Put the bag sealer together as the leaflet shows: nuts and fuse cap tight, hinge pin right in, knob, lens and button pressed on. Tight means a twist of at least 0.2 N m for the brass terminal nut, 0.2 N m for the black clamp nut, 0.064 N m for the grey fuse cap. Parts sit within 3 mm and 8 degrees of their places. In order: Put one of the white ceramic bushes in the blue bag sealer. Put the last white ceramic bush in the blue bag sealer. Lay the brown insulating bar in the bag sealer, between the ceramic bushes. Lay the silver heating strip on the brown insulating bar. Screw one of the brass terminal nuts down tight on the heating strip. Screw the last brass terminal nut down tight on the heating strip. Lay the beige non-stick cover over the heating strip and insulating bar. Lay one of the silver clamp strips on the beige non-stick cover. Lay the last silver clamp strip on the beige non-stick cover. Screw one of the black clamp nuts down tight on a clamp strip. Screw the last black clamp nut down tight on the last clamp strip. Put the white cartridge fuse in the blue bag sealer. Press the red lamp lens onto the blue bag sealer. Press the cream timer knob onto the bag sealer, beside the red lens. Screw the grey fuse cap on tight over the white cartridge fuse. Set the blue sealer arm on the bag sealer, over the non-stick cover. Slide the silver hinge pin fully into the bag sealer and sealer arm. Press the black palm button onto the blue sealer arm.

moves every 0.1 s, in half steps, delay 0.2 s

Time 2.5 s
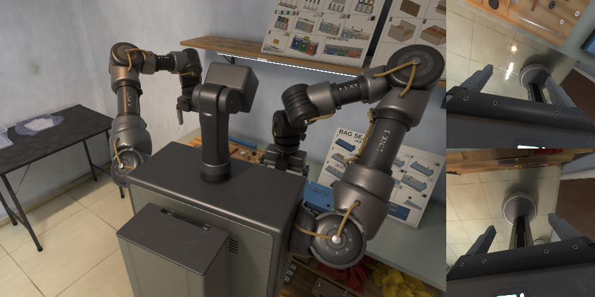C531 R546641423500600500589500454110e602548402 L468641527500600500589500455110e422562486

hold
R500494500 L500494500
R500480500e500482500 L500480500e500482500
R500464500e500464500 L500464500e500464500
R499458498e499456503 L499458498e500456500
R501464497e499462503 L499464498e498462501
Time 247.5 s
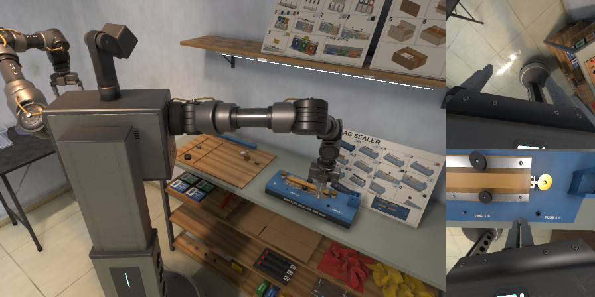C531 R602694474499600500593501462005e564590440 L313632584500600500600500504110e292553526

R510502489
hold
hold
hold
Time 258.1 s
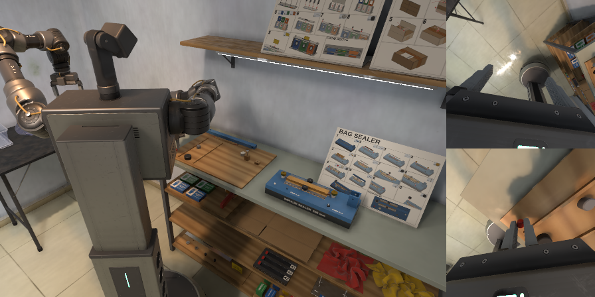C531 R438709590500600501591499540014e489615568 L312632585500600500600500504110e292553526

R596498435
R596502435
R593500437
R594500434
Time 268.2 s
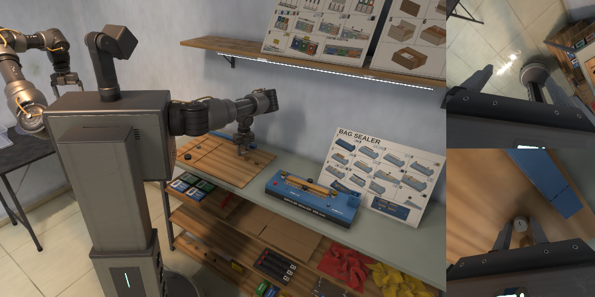C531 R529715588500600500594500534027e547617538 L313632585500600500600500504110e293553526

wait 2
R500486500
R500468500
R500438500
R502418492500502500500
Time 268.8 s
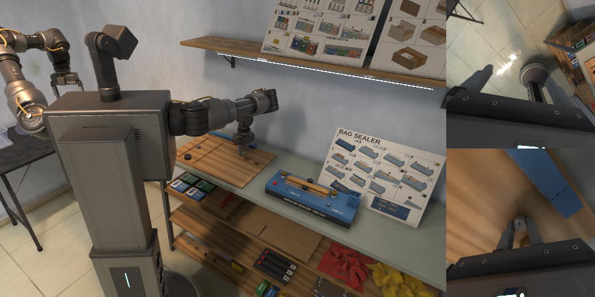C531 R529713588500600500594500534027e548615537 L313632585500600500600500504110e293553526

R516424465500510500500e534454463
R532446434499520498500e547456442
R543470413500528500500e555472420
R546486407498530501500
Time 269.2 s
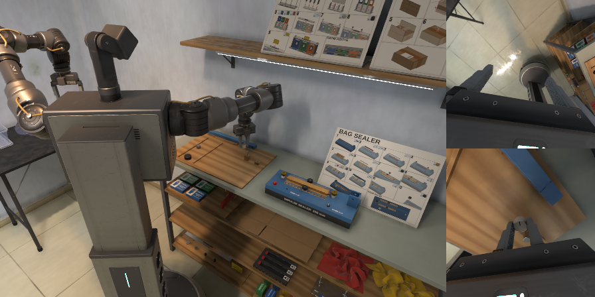C531 R531698583500600500596500529027e555606529 L313632585500600500600500504110e293553526

R547494404498530501500
R547496404500530500500
R547496404500530500500
R547494404498530501500
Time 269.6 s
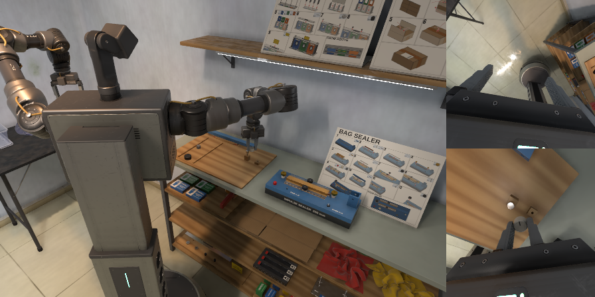C531 R541695563500600500600500508027e566606509 L313632585500600500600500504110e292553526

R545494405498530501500
R547496404500532500500
R547496404500532500500
R547496404500530500500
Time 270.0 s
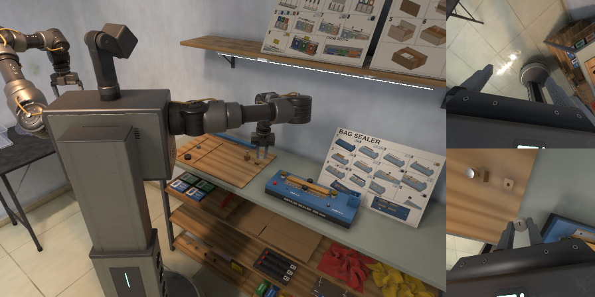C531 R551694542500600500599500485027e571607486 L313632585500600500600500504110e292553526

R546498402498530501500e499496393 Le499500498
R545500405498530501500e493482399
R546506407500530500500e487464409 Le500500500
R544514410499528498500e486454422
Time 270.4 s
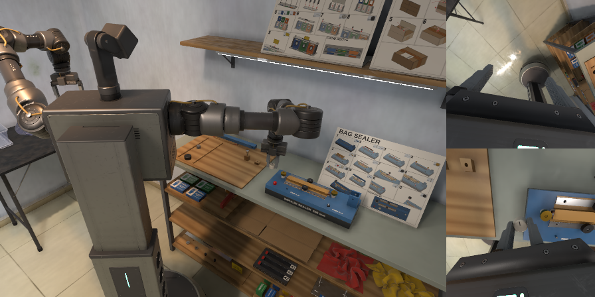C531 R561694521500600500593500463027e571607462 L313632584500600500600500504110e292553526

R538518423499524498500e485466441
R529520440500520500500
R520518460500514500500
R513510476500508500500
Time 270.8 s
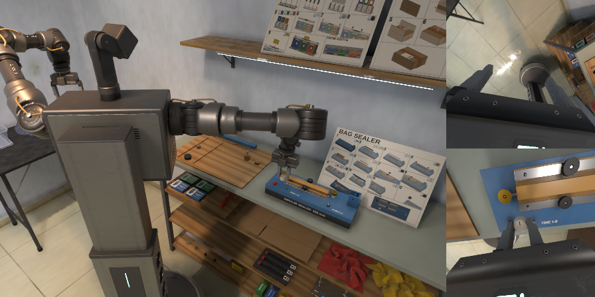C531 R570697503500600500584500445027e568600449 L313632584500600500600500504110e292553526

R504504488
hold
R500500500
hold
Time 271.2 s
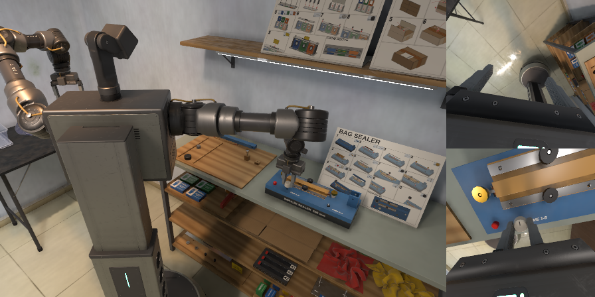C531 R572699499500600500581500441027e568599446 L313632585500600500600500504110e292553526

R500500500
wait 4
R500506500
R498512501
R498514501
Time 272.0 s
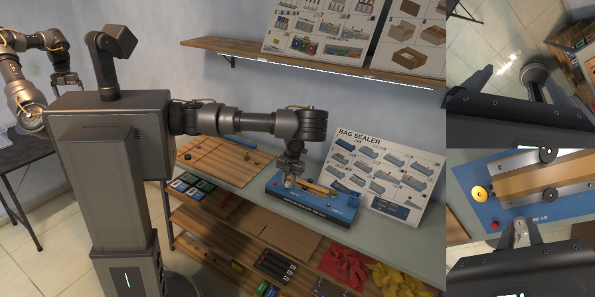C531 R572699499500600500581500441027e568599447 L313632585500600500600500504110e292553526

R500514500
R500512500
R500510500
R500506500
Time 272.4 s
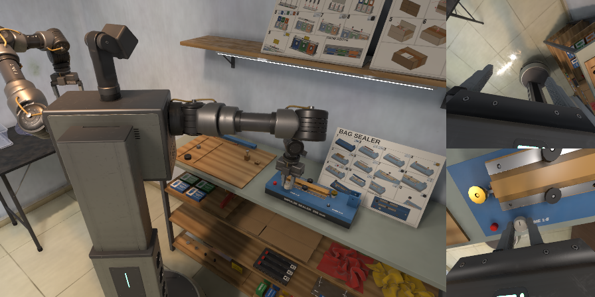C531 R572702499500600500581500441027e568600448 L313632585500600500600500504110e292553526

hold
hold
hold
R500504500
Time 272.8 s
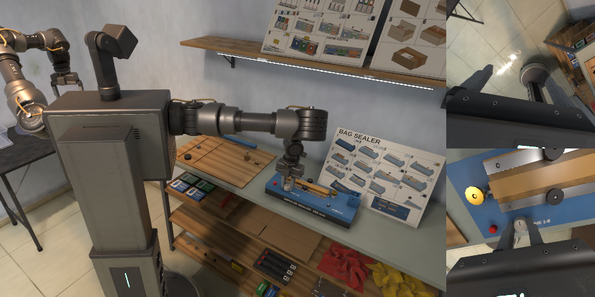C531 R572703499500600500581500441027e568600448 L313632585500600500600500504110e292553526

R500510500
R500514500
R500518500
R500522500
R500524500
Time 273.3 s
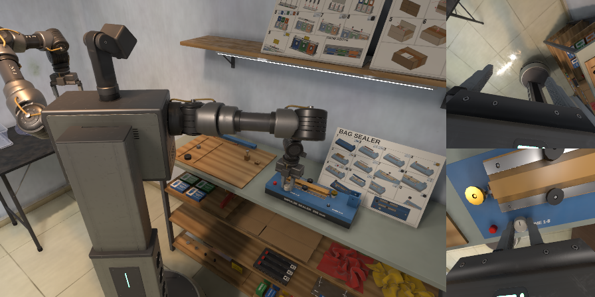C531 R572704499501600500581499441028e568600449 L312632584500600500600500504110e292553526

hold
hold
hold
hold
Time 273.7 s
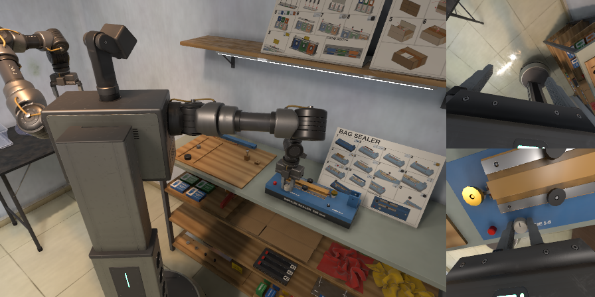C531 R572705499500600500581500441027e569601449 L312632584500600500600500504110e292553526

R500508500
R500500500
R500494500
R500488500
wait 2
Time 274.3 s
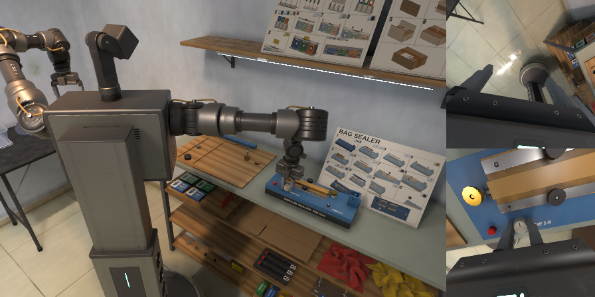C531 R572705499500600500581500441027e568600449 L313632585500600500600500504110e293553526

hold
R500488500502500499510
hold
hold
hold
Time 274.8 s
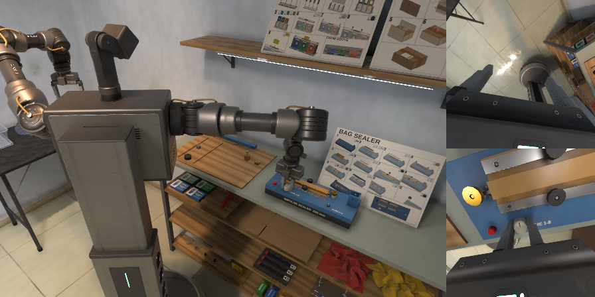C531 R572704499500600500581500441028e568600449 L313632585500600500600500504110e293553526

hold
hold
R501494502
R498478504
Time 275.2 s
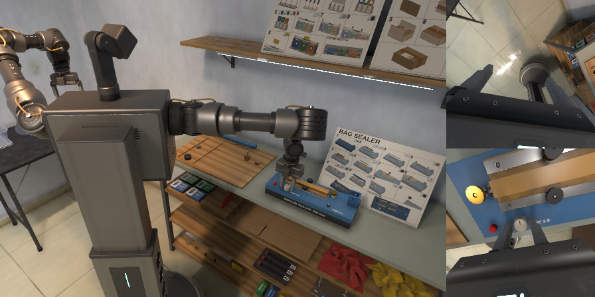C531 R572703499500600500581500441037e568600448 L313632584500600500600500504110e292553526

R481470519500492500500e501502502
R455470541500480500500
R436478564500470500500
R427490577498466501500
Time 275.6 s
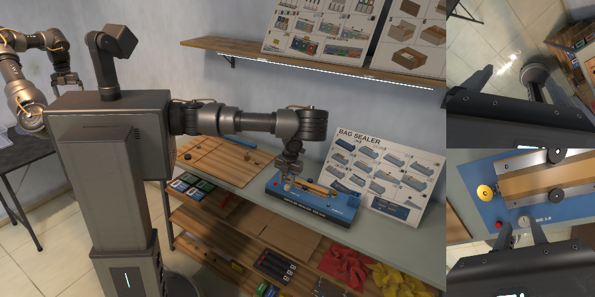C531 R567698503500600501584500446037e569600449 L313632584500600500600500504110e292553526

R423498581498464501500
R422500580500464500500
R420500581500462500500
R421500578500462500500
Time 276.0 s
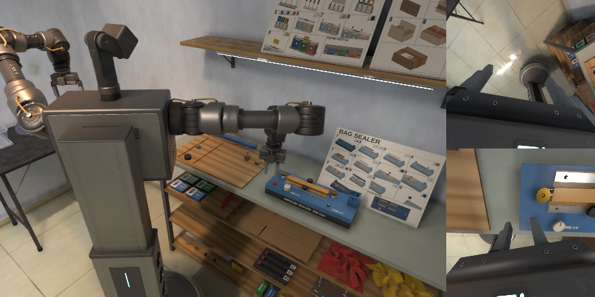C531 R551696520500600500596500470037e572604468 L313632585500600500600500504110e292553526

R421502578500464500500
R422502580500464500500
R422504580500464500500
R422504580500464500500e466510618
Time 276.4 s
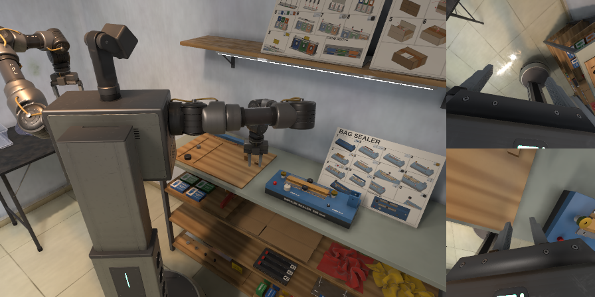C531 R534697537500600500600500498037e570610493 L313632585500600500600500504110e292553526

R422506580500464500500e460494615
R422504580500464500500e452482613
R421506578500464500500e442474612
R424506579500464500500e435476605
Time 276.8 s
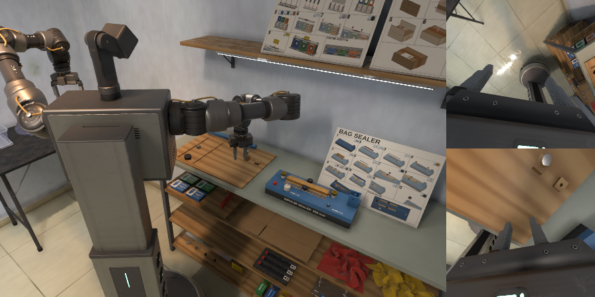C531 R518698554500600500597500525037e561610518 L313632585500600500600500504110e292553526

R424508579500464500500e430488593
R421510578500464500500
R422510580503464501500
R424510579503464501500
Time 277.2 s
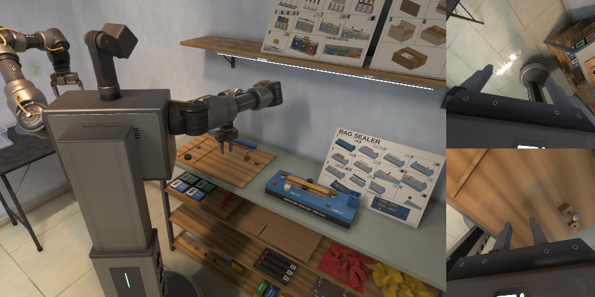C531 R499700574500600499585500553037e546607540 L313632585500600500600500504110e292553526

R424510576500464500500
R423512577500464500500
R421512578503464501500
R423514577503464501500e402502554
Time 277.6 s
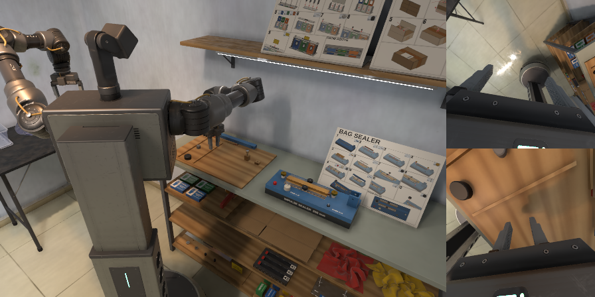C531 R484702588500600499570500571037e528609554 L313632585500600500600500504110e292553526

R431514572502466499500
R441510561502472499500
R455508546500480500500
R471506529501486502500
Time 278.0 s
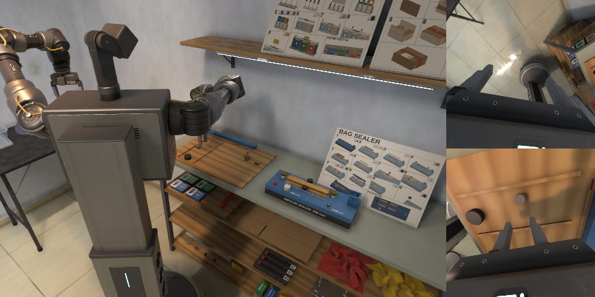C531 R469705604500600500550500586037e507610564 L313632585500600500600500504110e292553526

R486504515
R496502505502498499500
R500500500
hold
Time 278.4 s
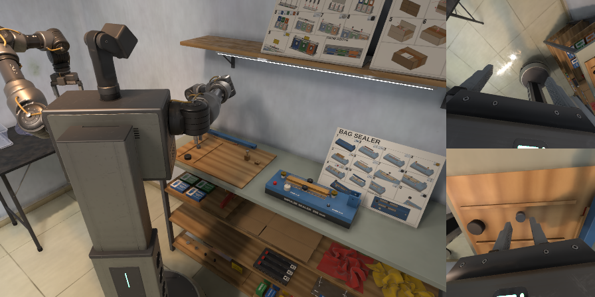C531 R465706608500600500545500590037e501611566 L313632585500600500600500504110e292553526

hold
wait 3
R500510500
R500522500
R499534498
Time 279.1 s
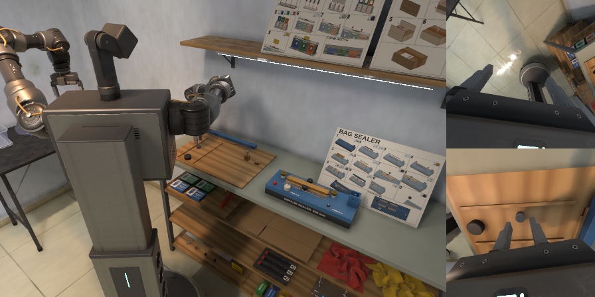C531 R465706608500600500545500590037e501611566 L313632585500600500600500504110e292553526

R500536500
R500530500
R500520500
R500510500
